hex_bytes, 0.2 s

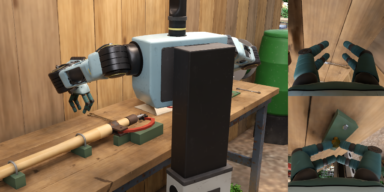R 201 650 1644, -6 94 -33, 98 0 -17, 12, tips 19 -14 109, 19 14 109, -19 8 105, -19 -7 106. L -296 573 1636, 2 100 1, -91 2 41, 34, tips 19 25 131, 19 -25 131, -19 -25 131, -19 25 131. Base. Camera 681, 0 30 96, 100 0 0

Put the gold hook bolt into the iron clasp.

7D880078F800800800FFF8007F080580081580880081B80D8007EC806800800800800800800B18800800800800800800800800800800800800800800800
